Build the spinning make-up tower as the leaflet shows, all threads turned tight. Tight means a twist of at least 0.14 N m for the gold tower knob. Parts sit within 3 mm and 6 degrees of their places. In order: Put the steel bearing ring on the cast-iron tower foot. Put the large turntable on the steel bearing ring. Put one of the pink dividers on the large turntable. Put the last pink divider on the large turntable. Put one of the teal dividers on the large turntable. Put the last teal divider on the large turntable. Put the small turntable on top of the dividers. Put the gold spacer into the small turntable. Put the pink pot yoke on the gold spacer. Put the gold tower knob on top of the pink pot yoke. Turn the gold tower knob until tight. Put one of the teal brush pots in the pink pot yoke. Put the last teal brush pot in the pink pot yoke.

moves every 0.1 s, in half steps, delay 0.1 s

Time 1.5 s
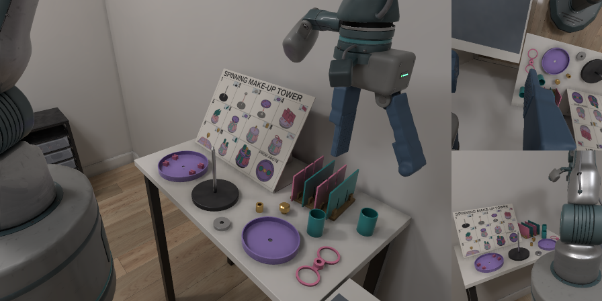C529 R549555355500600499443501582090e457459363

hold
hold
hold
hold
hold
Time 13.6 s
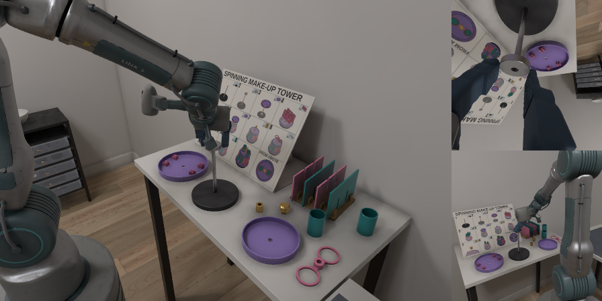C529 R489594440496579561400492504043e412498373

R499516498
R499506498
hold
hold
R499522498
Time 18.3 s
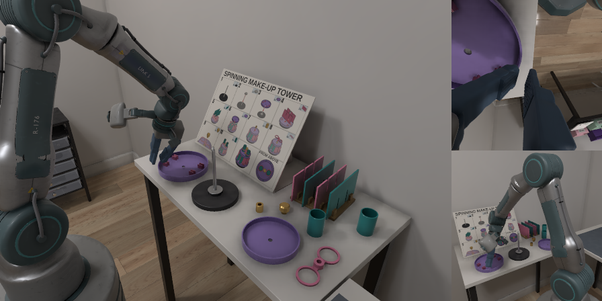C529 R444625469466593516411474463014e423505399

hold
hold
R500496497
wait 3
R500518500
R500538500
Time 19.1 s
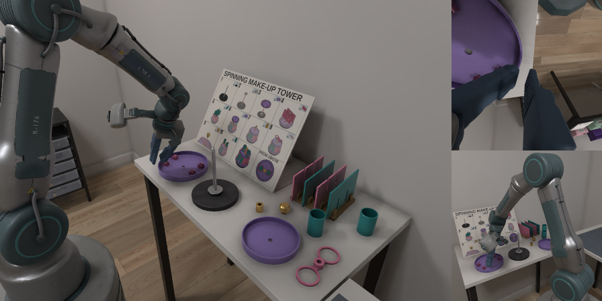C529 R445625469466593516411474463014e423505399

R500540500
R499532498
R500524497
R503520498
hold
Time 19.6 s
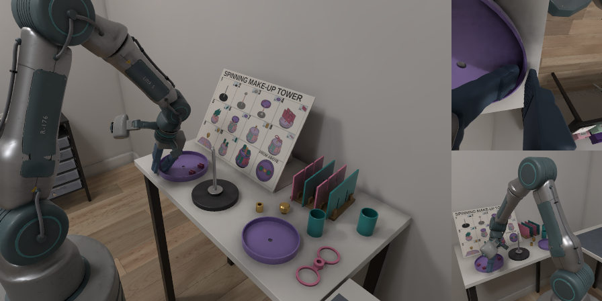C529 R445635469466593516411474463014e427507404

R499506498500500500488
hold
R498504497
hold
hold
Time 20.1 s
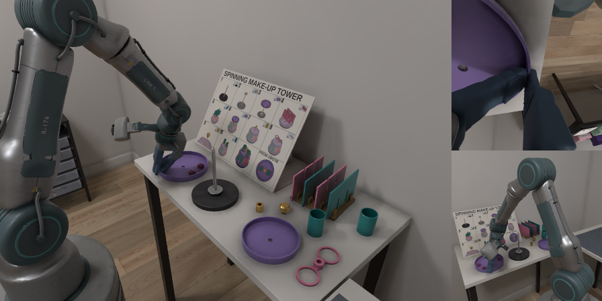C529 R445636469467593516411475463001e427508405

hold
hold
hold
R499488498504500492500
R502474499507500482500
R502458499510500477500
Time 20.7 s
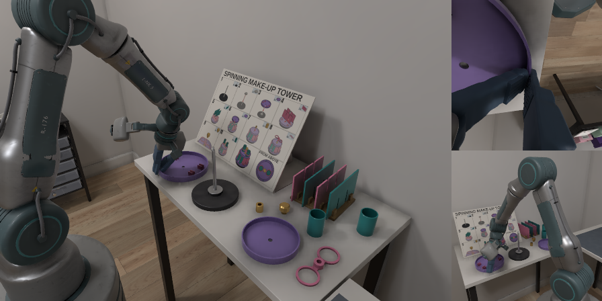C529 R446635469470594518410479462001e426507404

R502454499510500474500
R502460499510500477500
R502470499508500484500
R502482499504500492500
R502492499502500496500
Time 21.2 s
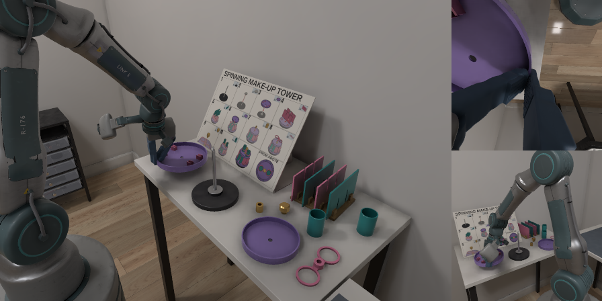C529 R446625469489596525408499461001e415501391

hold
hold
R502470493
R507444490499502498500
R514422479500504497500
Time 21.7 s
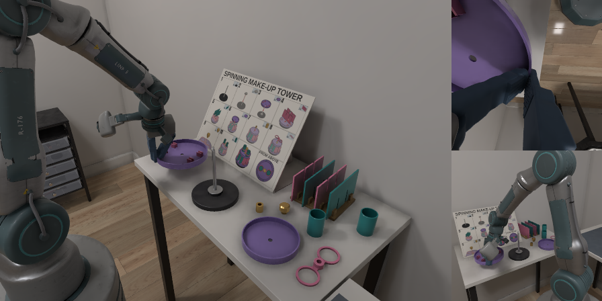C529 R447621469489596526408500462001e414501390

R522414470502506499500
R532412460500508500500
R537418453500508500500
R541422451500510500500
R542424447500510500500
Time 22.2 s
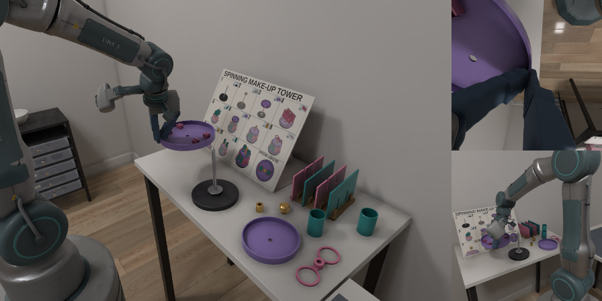C529 R455599459491596527405500468001e407498376

R546428445499510498500
R549434442499512498500
R552446437499518498500
R552464437500522500500
R544506449500522500500
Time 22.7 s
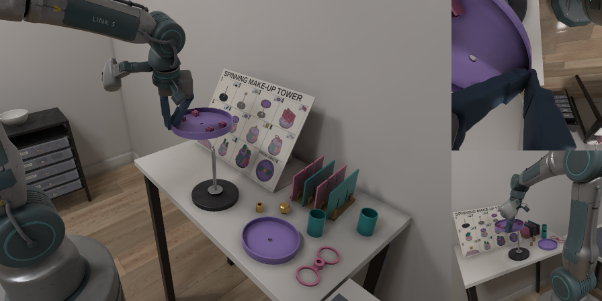C529 R468583444494596528402499482001e400498368

R530544467499522498500
R515556483499516498500
R505546494500508497500
R500536497
R497528500
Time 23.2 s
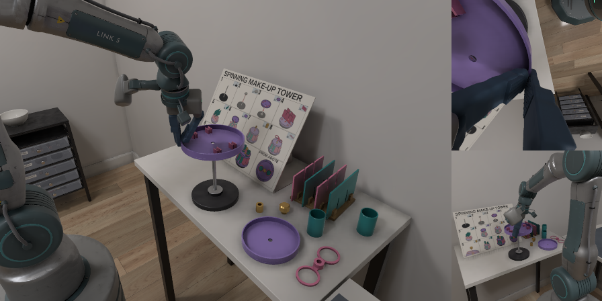C529 R473593437498596529400499495001e401498369

R497516500
hold
hold
hold
R500496500
R500498500
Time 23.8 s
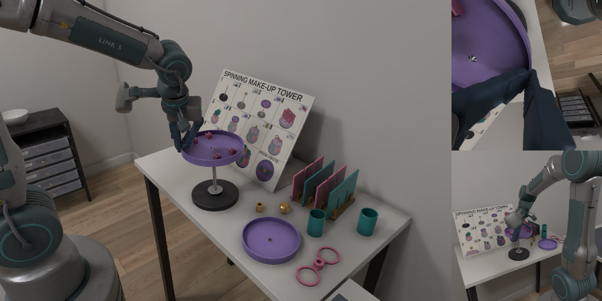C529 R473596437498596529400499495001e402498369

R500504500500500500500
R500510500
hold
R499500498
hold
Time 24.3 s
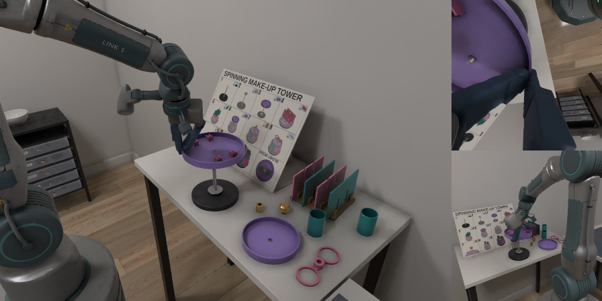C529 R474598438497596529400499495001e403498370

hold
R499520498
R499544498
R499560498
R499566498
R499572498
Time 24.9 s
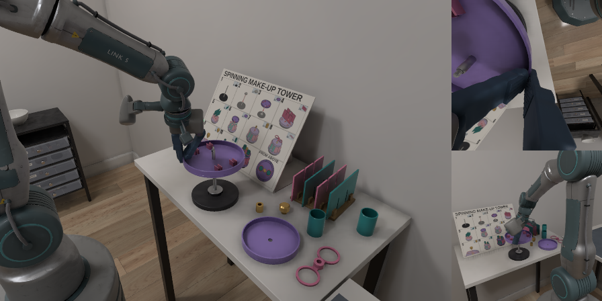C529 R474607438497596529400499495001e407498373

R499570498
R498564497
R498556497
R499540498
R499524498
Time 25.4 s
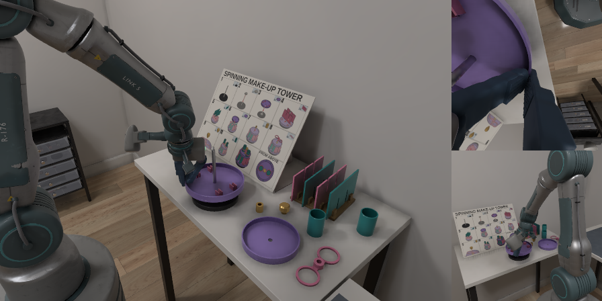C529 R473626438497596529400499495001e417499380

R499510498
hold
hold
R499498498500500500510
R499498498500500500508
